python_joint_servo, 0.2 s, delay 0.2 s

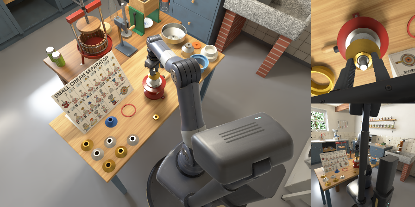R joints 28 41 66 1 73 -28, 527 -247 202, 1 1 -100, 1 100 1, 33. Torso joints 481. Base. Camera 17 348 1155, 33 -39 -86, -76 -65 1
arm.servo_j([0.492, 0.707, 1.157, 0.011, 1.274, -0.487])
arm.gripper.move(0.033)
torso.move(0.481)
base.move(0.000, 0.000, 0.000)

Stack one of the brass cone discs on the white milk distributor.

arm.servo_j([0.491, 0.759, 1.217, 0.012, 1.162, -0.487])
arm.gripper.move(0.021)
